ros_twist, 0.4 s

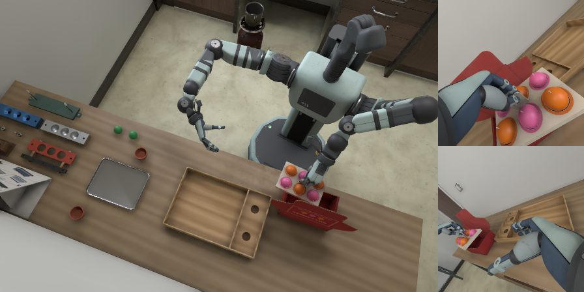R 486 -269 191, -30 94 -17, 95 27 -18, 81, tips 13 -10 103, 18 89 104, 3 90 105, -11 90 102. L 468 109 198, 17 -16 -97, -98 -16 -14, 0, tips 11 -34 103, 19 -43 105, 4 -44 105, -8 -37 47. Base. Camera 959 -6 1354, -35 -19 -92, -52 85 2

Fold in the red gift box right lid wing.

right_twist: {linear: {x: -0.001, y: 0.004, z: 0.002}, angular: {x: 0.00, y: 0.00, z: 0.00}}
right_gripper: {position: 0.081}
right_thumb: {thumb_x: 0.000, thumb_y: 0.000, thumb_z: 0.000}
right_index: {index_x: 0.000, index_y: 0.000, index_z: 0.000}
right_middle: {middle_x: 0.000, middle_y: 0.000, middle_z: 0.000}
right_ring: {ring_x: 0.000, ring_y: 0.000, ring_z: 0.000}
left_twist: {linear: {x: -0.001, y: 0.004, z: 0.000}, angular: {x: 0.00, y: 0.00, z: 0.00}}
left_gripper: {position: 0.000}
left_thumb: {thumb_x: 0.003, thumb_y: 0.000, thumb_z: 0.000}
left_index: {index_x: 0.000, index_y: 0.000, index_z: 0.000}
left_middle: {middle_x: -0.002, middle_y: 0.003, middle_z: -0.002}
left_ring: {ring_x: 0.000, ring_y: 0.000, ring_z: 0.000}
cmd_vel: {linear: {x: -0.046, y: 0.225}, angular: {z: 0.367}}
